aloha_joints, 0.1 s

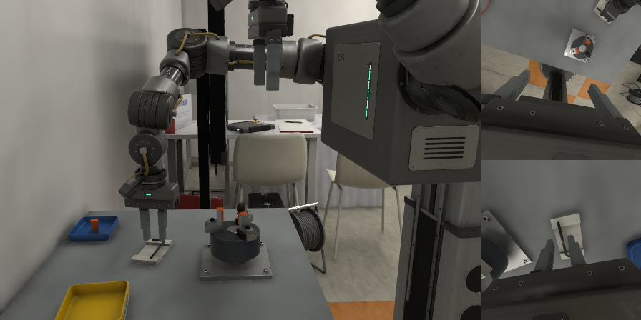R joints 97 9 -122 89 -59 8 97, 536 -107 58, -1 -1 -100, 96 -29 0, 26. L joints 130 9 -75 123 -82 44 -147, 314 45 410, 0 0 -100, 0 -100 0, 110. Torso joints 724. Base. Camera 460 784 457, -13 -96 -25, -99 13 0
[2.263, 0.157, -1.310, 2.153, -1.433, 0.760, -2.566, 1.00, 1.692, 0.152, -2.136, 1.548, -1.035, 0.136, 1.694, 0.24, 0.724, 0.000, 0.000, 0.000]

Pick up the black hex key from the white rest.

[2.265, 0.158, -1.308, 2.152, -1.434, 0.762, -2.567, 1.00, 1.688, 0.150, -2.152, 1.548, -1.015, 0.128, 1.700, 0.24, 0.723, 0.000, 0.000, -0.001]
